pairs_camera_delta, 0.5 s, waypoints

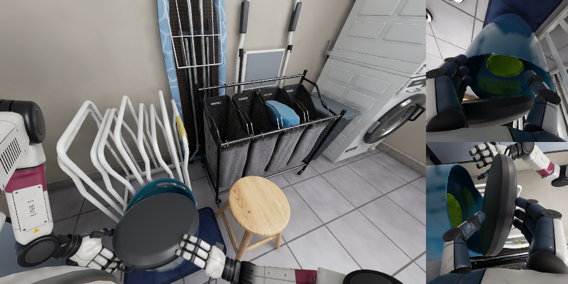R -102 375 504, -94 -29 19, 9 -73 -68, 52, tips 0 -31 145, 23 39 147, 0 39 146, -23 38 146. L -365 400 541, 40 56 73, -62 -42 66, 104, tips 0 62 145, 23 -60 147, 0 -60 147, -23 -59 149. Camera 1128, 0 -74 -67

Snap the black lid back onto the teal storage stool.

R: position x=-1 y=+0 z=+0 rotation rx=+0.0 ry=+0.1 rz=-0.1 grip=-9 thumb thumb_x=+0 thumb_y=+9 thumb_z=+0 index index_x=+0 index_y=-1 index_z=+0 middle middle_x=+0 middle_y=-1 middle_z=+0 ring ring_x=+0 ring_y=-1 ring_z=+0 | L: position x=+1 y=-1 z=+0 rotation rx=-0.2 ry=-0.4 rz=-0.1 grip=+1 thumb thumb_x=+0 thumb_y=+0 thumb_z=+0 index index_x=+0 index_y=+0 index_z=+0 middle middle_x=+0 middle_y=+0 middle_z=+0 ring ring_x=+0 ring_y=-1 ring_z=+0
